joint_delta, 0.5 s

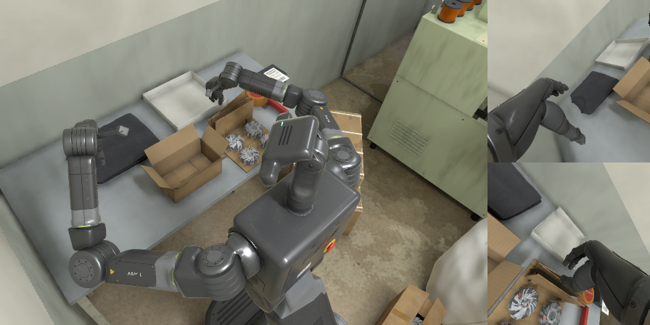R joints 77 39 -70 70 52 -69 27, 647 -297 1034, -2 -17 -99, 100 4 -3, 19, tips 15 30 125, 23 64 126, 7 64 125, -10 40 66, -21 39 59. L joints 67 38 -29 95 57 -87 13, 572 231 1207, 18 -9 -98, -92 34 -20, 96, tips 15 12 123, 21 -106 124, 4 -106 125, -13 -107 122, -28 -104 102. Torso joints 376. Base. Camera -232 426 2049, 44 -45 -78, -68 -74 5

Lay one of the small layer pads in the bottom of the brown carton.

R434551499460449674463501t500500500i500500500m500499500r500500500l500500500 L500500500499500500500500 B500500500
